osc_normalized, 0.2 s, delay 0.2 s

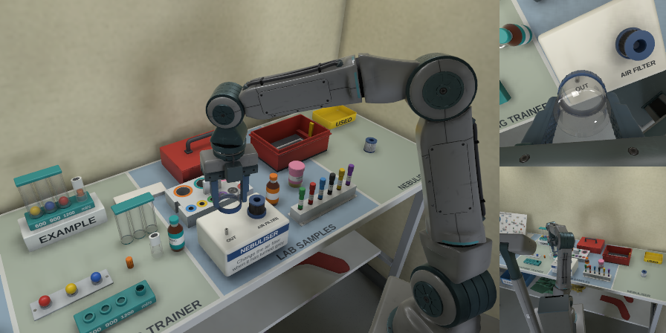R 520 50 198, 1 0 -100, -67 -74 0, 52. Camera 163 589 736, 41 -71 -57, -86 -50 1

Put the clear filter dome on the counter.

[0.052, 0.219, -0.115, 0.000, 0.004, 0.113, 0.25]
